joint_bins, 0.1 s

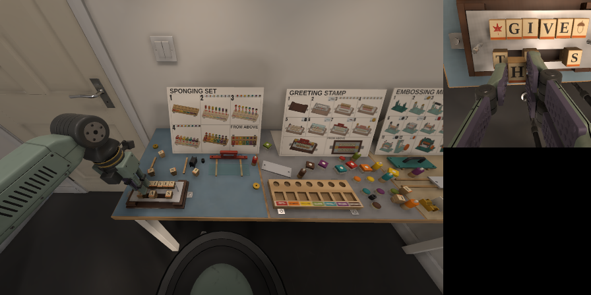R joints -113 101 76 124 70 92 -12, 486 271 100, 4 -7 -100, -3 -100 7, 19. Torso joints 609. Base. Head 0 46. Camera 237 0 540, 70 0 -72, 0 -100 0

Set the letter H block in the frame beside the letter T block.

128 128 128 128 128 128 128 31 128 128 128 128 128 128
